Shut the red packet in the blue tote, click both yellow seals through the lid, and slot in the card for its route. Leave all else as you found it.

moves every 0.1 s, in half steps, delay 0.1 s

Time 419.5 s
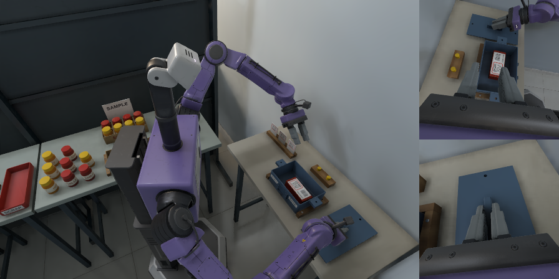C544 R626725345575558533540500409014e516695279 L594676417532567433410500457036e504603477

hold
R500498500
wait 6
R500490500
R500482500
R499462502501498498500
R498444503501496498500
R495420508500492500500
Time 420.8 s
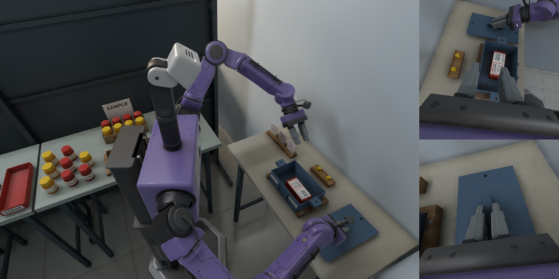C544 R626723345574558533541500409014e516694279 L594676417532567433410500457036e504603477

R491404513500490500500e515464488
R487402520500484500500e514464490
R482414527500478500500e512470493
R478438538500470500500
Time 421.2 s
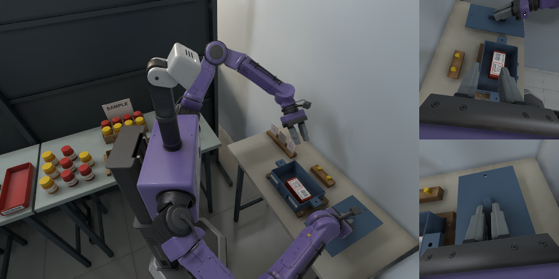C544 R625708347572558537546500411014e519688276 L594676417532567433410500457036e504603477

R473462545500464500500
R470484550501460498500
R469492551501456498500
R466498552500456500500
